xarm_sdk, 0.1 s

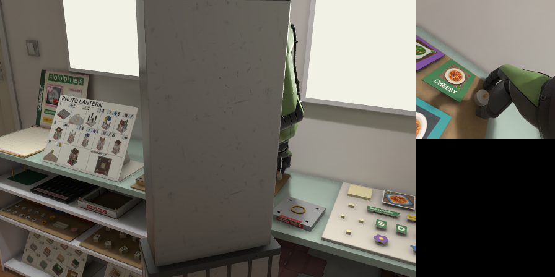R 486 -487 30, 0 0 -100, 70 -72 0, 54, tips 15 12 124, 23 81 125, 6 81 125, -10 40 66. Base. Camera -716 208 685, 89 -30 -35, -31 -95 1
arm.set_servo_cartesian([485.8, -487.4, 29.8, -179.9, 0.1, 44.2])
arm.set_gripper_position(480)
arm.move_thumb(15.1, 12.1, 124.3)
arm.move_index(23.4, 81.3, 125.4)
arm.move_middle(6.0, 81.2, 124.9)
arm.move_ring(-10.1, 40.2, 66.4)
base.move(0.0, 0.0, 0.0)

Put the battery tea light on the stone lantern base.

arm.set_servo_cartesian([485.8, -487.5, 26.6, -179.9, 0.1, 44.2])
arm.set_gripper_position(477)
arm.move_thumb(15.2, 11.9, 124.3)
arm.move_index(23.4, 81.5, 125.4)
arm.move_middle(6.5, 80.4, 125.3)
arm.move_ring(-9.6, 40.1, 66.2)
